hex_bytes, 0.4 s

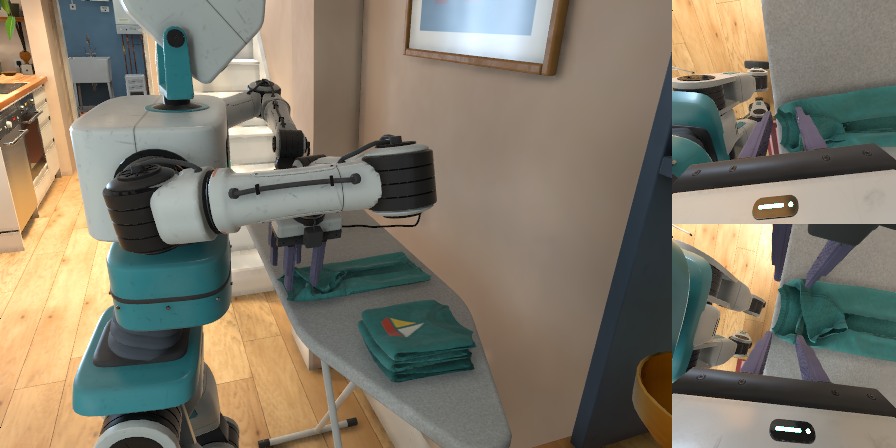R -62 500 911, -10 97 23, 92 0 39, 45. L -105 500 1017, -4 99 -11, 92 8 39, 44. Base. Camera 1434, 1 38 93, 100 -2 0

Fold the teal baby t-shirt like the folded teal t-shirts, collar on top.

7E47EF853800800800A0C808808856800800800A88800800800
